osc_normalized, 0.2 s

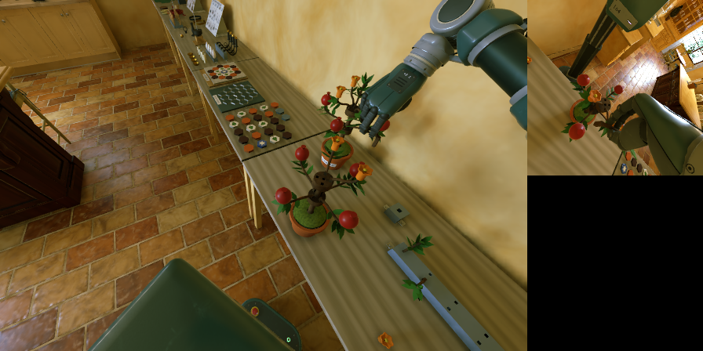R 579 28 1289, 19 8 -98, -92 36 -15, 3, tips 14 37 124, 24 55 125, 5 55 125, -11 43 56, -22 42 51. Base. Camera 118 39 1594, 50 34 -79, 56 -83 0

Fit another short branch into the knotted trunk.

[-0.169, 0.147, -0.103, -0.005, 0.009, 0.322, 0.99, 0.000, 0.000, 0.000, 0.000, 0.000, 0.000, 0.000, 0.000, 0.000, 0.000, 0.000, 0.000, 0.000, 0.000, 0.000, 0.000, 0.000, 0.000]
